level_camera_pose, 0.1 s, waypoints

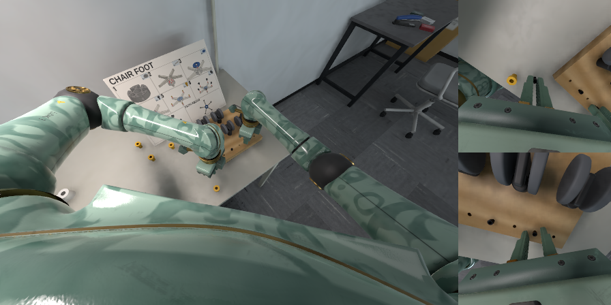R 80 572 367, 0 100 0, 41 0 91, 24. L -58 544 211, 0 100 0, 41 0 91, 8. Base. Camera 617, 0 89 46, 100 0 0
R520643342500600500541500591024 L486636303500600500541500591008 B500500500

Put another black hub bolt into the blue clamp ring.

R520643342500600501542499591000 L485636303500600500542500591000 B500500499
